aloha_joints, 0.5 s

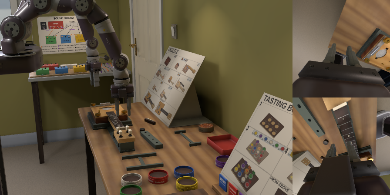R joints 16 50 33 74 1 23 84, 463 -302 99, 1 0 -100, -98 18 -1, 38. L joints -2 30 47 87 0 16 -163, 407 176 139, 1 0 -100, 26 -96 0, 34. Torso joints 849. Base. Camera 160 -1829 549, 25 94 -24, 96 -26 -3
[-0.034, 0.525, 0.819, 1.517, 0.001, 0.278, -2.842, 0.37, 0.274, 0.879, 0.579, 1.284, 0.013, 0.397, 1.464, 0.41, 0.849, 0.000, 0.000, 0.000]

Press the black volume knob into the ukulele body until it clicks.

[-0.034, 0.501, 0.830, 1.543, 0.001, 0.259, -2.842, 0.37, 0.280, 0.856, 0.589, 1.305, 0.026, 0.390, 1.446, 0.41, 0.849, 0.077, 0.001, -0.002]
